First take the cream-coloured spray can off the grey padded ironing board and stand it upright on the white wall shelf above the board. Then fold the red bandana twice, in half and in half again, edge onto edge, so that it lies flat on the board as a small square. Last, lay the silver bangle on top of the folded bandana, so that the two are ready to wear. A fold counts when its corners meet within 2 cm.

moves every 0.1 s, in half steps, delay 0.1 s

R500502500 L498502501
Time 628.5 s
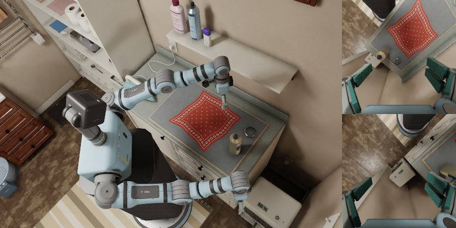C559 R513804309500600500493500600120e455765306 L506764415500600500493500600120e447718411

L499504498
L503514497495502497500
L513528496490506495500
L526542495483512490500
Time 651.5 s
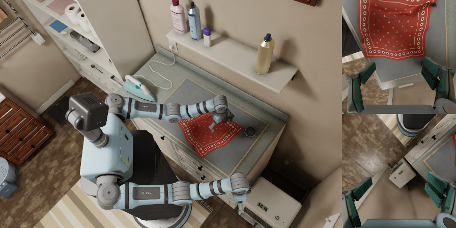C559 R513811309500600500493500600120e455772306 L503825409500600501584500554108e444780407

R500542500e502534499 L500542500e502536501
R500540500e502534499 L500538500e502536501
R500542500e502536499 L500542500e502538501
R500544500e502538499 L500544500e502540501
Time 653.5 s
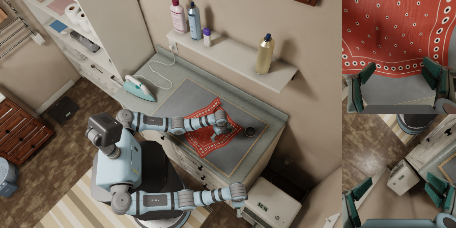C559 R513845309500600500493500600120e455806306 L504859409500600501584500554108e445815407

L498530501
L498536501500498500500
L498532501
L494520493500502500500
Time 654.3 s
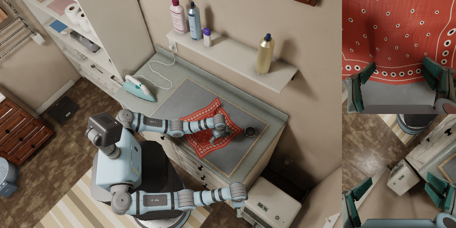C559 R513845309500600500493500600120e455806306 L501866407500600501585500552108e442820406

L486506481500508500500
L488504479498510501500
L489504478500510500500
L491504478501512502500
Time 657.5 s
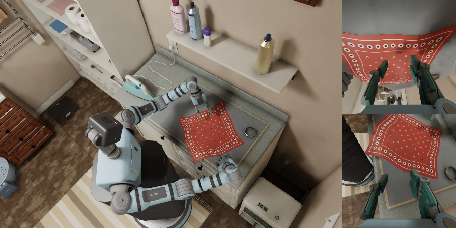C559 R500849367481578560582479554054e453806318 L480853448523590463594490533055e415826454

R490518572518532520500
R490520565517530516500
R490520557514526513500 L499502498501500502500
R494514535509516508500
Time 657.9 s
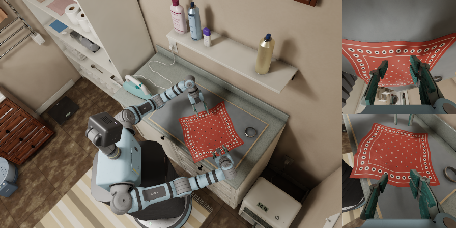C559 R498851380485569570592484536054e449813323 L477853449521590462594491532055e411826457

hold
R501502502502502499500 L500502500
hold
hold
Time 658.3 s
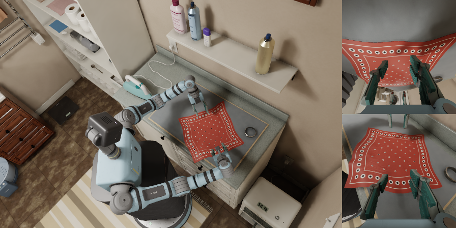C559 R497853384488566574595486528054e447817324 L476853450521590462594492532055e411826457

hold
hold
R502504499
R502506499
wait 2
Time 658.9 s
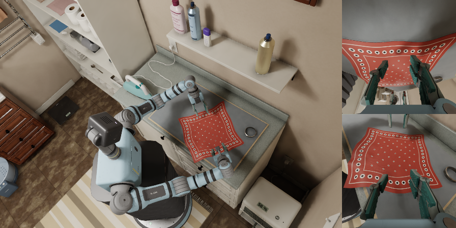C559 R497853384488566574595486528054e447817324 L476853450521590462594492532055e411826457

hold
R501520498500498500500 L502522501
R501540498 L503542503
R504546499500498500500 L502548501
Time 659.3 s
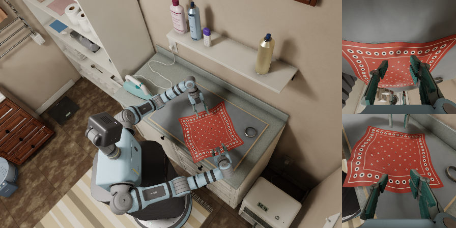C559 R497856384487566574595486529054e447816324 L477856450520590462594492532055e411826457

R504540499499498498493 L502540501502500499493
R504522499 L500526500
R502510499499500498488 L500510500501500498490
R500506500499502498500
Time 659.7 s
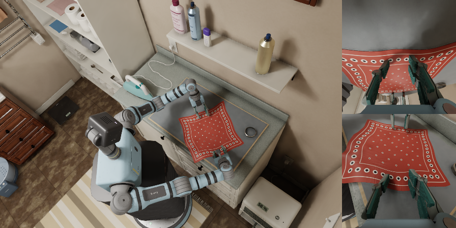C559 R498861384487566574594485530045e449813323 L477862450521590463594491532046e410829455

R500506500499502496492 L500506500500500500492
R500506500501500496500 L501506502499500498500
R500506500501500496493 L498508501501500498493
R498506501502500493500 L498506501501500498500
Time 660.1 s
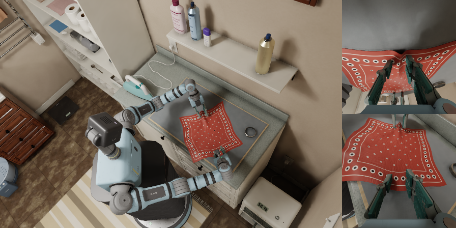C559 R498861383490566575594481529031e446818323 L477862450523590463594489532031e409829456

R498506501502500493493 L498506501501500498493
R499506502502500493500 L500506500501500496500
R499506502502500491493 L498506499501500496493
R498506501504500491500 L498506499501500496500
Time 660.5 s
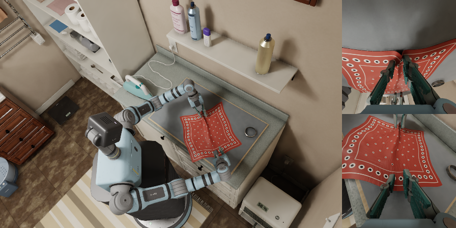C559 R497861383494565576593475529018e444823323 L477862450526590465594485531018e407829457

R498506501502500493500
L500506500
hold
hold
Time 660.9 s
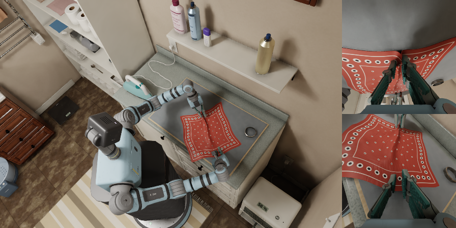C559 R497861383497564577591471528014e441826324 L477862450528590465594483531014e405830457

R501506502500500500495 L500506500500500500495
hold
hold
hold
R498506501499500502492 L500506500498500501495
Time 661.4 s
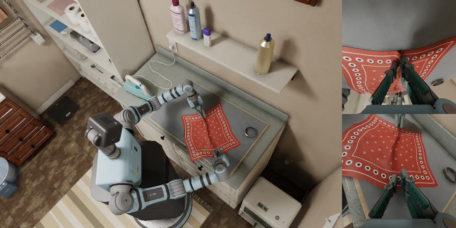C559 R497861384497564577591470528008e441827324 L477862450528590465594483531007e405830457

R499506502
R501506502 L502506499
hold
hold
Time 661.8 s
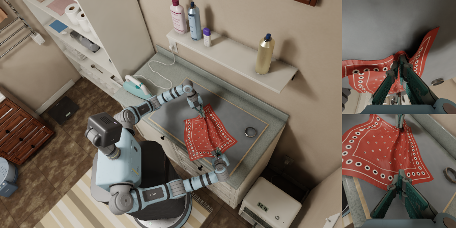C559 R497861384497564577591470528000e441826324 L476862450528589465594483531003e405830458

hold
hold
hold
R499504498496500509511
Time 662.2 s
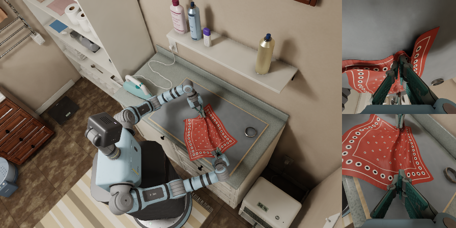C559 R497861384497564577591471528000e441826324 L477862449528589465594483531003e405830457

R499504496495500518522
R499504496494500521500
R499504498494500516524
R499504498496500514500
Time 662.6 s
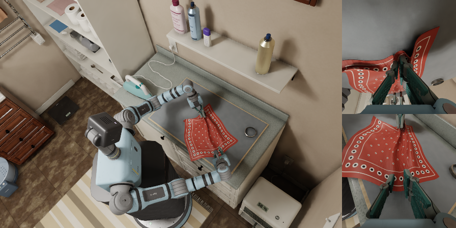C559 R496861383490566575594481529025e444822323 L477862449528589465594483531003e405830457

R499504498496500509514
R498504499496500507500
R498504501497500505513
R498506501
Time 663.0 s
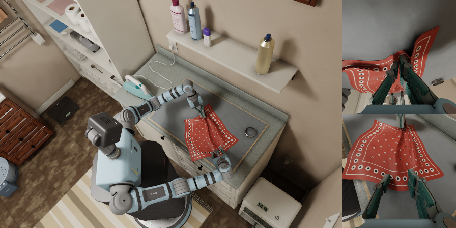C559 R495861383485566573595488530046e447818323 L477862449528589465594483531003e405830457

hold
R500506500
R498506501501500496500
R498506501504500491500
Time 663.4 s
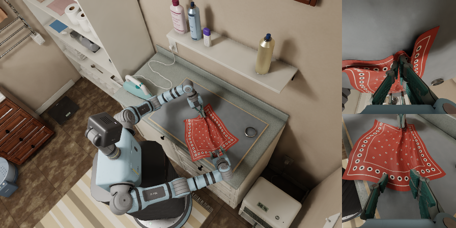C559 R495861383485566573595488530054e446818323 L477862449528589465594483531003e405830457

R498506501505500488500
R501506502502500491500
hold
hold
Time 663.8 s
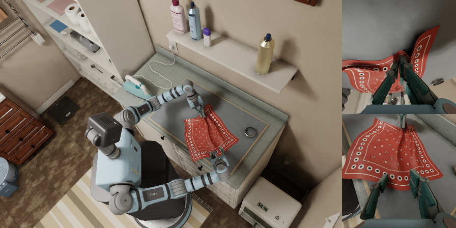C559 R494861382490566575594482529053e443824323 L477862449528589465594483531003e405830457

hold
R502510499499500504500
R502510499498500507495
R504510501499500502500
R509508502501500496490
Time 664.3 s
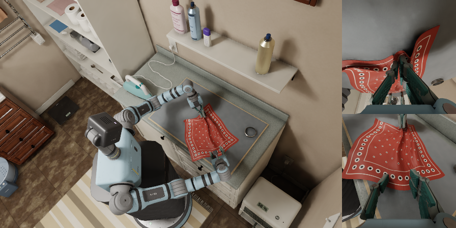C559 R494861382488566574594484529053e444823323 L477862449528589465594483531003e405830457

R509508502
R507508502499500498496
R507508502499500498500
R507508502501500496495
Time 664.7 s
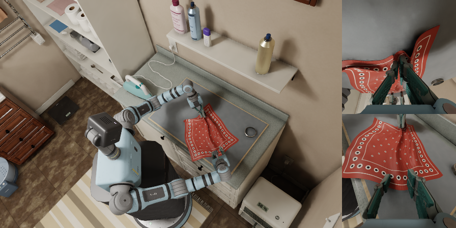C559 R495861383489566575594482529040e444822323 L477862449528589465594483531003e405830457

R507508502501500496500
R505508503501500498496
R507506502501500496500
R505508503501500496496
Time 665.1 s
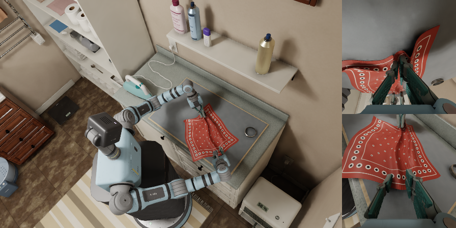C559 R496861383491565575593478529031e444823323 L477862449528589465594483531003e405830457

R505508503501500496500
R505508503501500496497
R505508503501500496500
R503508503501500496496
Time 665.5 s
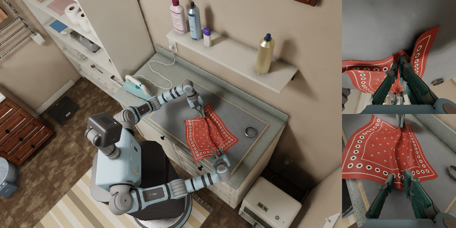C559 R497861383494565576592474529024e443824323 L477862449528589465594483531003e405830457

R505508503502502493500
R502508501502500493497
R503508503504500491500
R503508503504500491496
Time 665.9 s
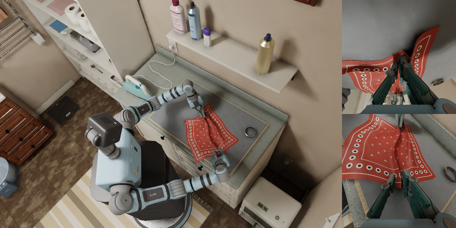C559 R497862383497564577591470528018e441826323 L477862449528589465594483531003e405830457

R503508503503500489500
R502508501503500489496
R502508501503500489500
R502508501502500493495
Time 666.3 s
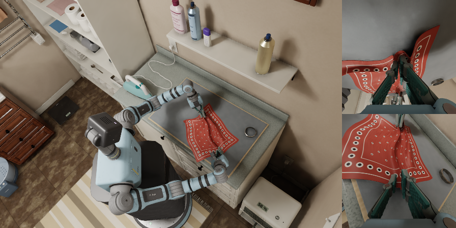C559 R498862383503562579588461527010e438830323 L477862449528589465594483531003e405830457

R506506505501500496495
R507506504
R507506504
hold
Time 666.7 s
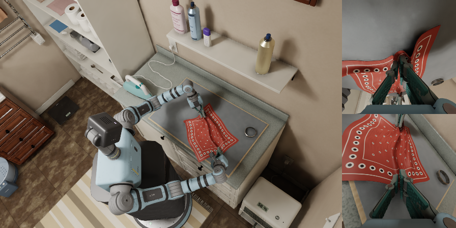C559 R498862384505561579586458527002e437831324 L477862449528589465594483531003e405830457

hold
hold
R504482501501500502500 L504482501
R508458500502498501500 L509458502500500500500
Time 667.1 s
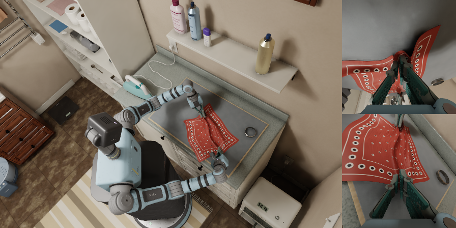C559 R498861384505561579587458527002e438830324 L477861449528589465594483531003e405830457

R515442502502498501500 L513442502
R517440501 L520438503
R522442504 L526440503500502500500
R526446505499502498500 L530446504
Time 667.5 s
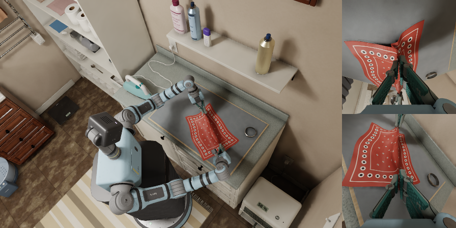C559 R501849384504560580587458527002e441826324 L480849450528589465594483531002e410826458

R531448506499504498500 L535448504
R533448505499504498500 L538448508
R535450504499504498500 L540450507501500496500
R537452504 L542452507500498494500
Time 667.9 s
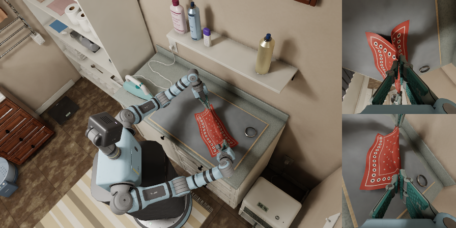C559 R508839386506561579587458526002e446817324 L487838452527589464594483530002e421819455

R539452505501504498500 L545452506503496489500
R542454507501506496500 L546454507507494488500
R544454508502512491500 L550454506513490482500
R544456508503514489500 L550458506519488478500
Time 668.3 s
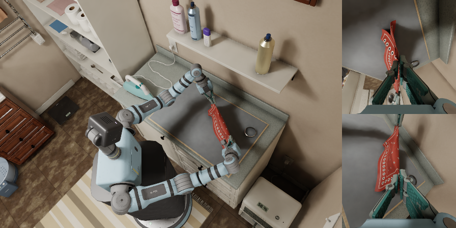C559 R516828387509560579587456523002e453803324 L496828453534588467592476532002e429811452

R544458508504516486500 L549458504523486479500
R540462507504516486500 L547462505522488481500
R526476505504512491500 L530478502513492488500
R513492502503506495500 L513492500507496494500
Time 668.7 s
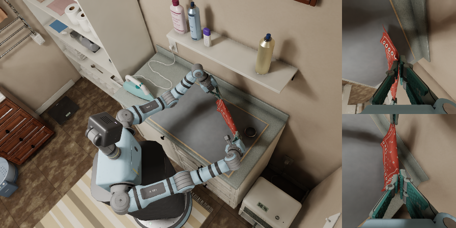C559 R524820388523557579585449513002e454795324 L506820454547586482585460534002e433808448

hold
hold
hold
hold
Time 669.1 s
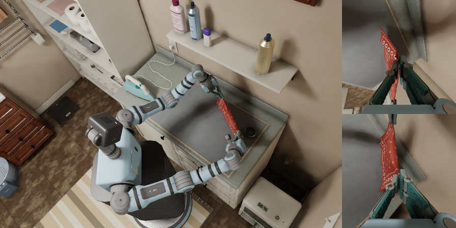C559 R525820388524556579584448512002e454795324 L507819454549586484584459534002e434808447

hold
hold
L500502500
hold
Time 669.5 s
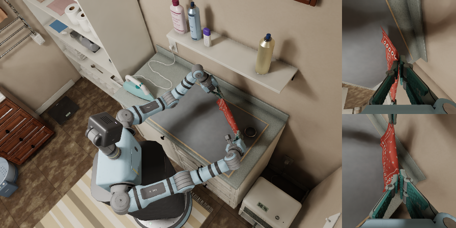C559 R525820388524556579584448511002e454795324 L507819454549586484584459534002e434808447

hold
hold
hold
hold
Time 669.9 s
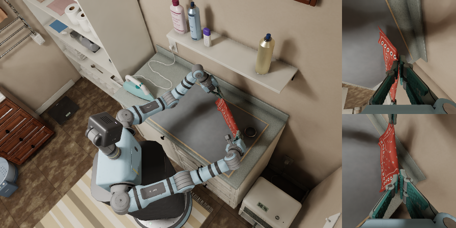C559 R525820388524556579584448511002e454796324 L507819454549586484584459534002e434808447

hold
hold
hold
hold
